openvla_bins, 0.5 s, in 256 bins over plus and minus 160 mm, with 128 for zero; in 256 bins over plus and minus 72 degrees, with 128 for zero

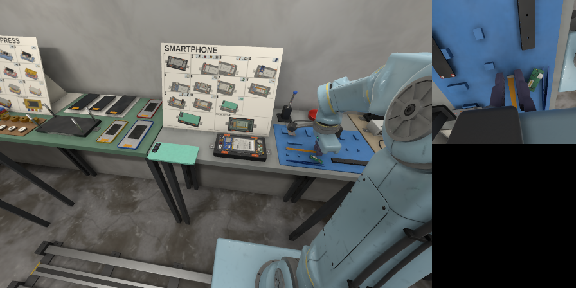R 351 13 556, 18 71 68, -13 71 -69, 17. Base. Head 8 46. Camera 427, 0 -70 -72

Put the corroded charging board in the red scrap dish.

92 101 101 126 102 111 60 128 128 128 128 128
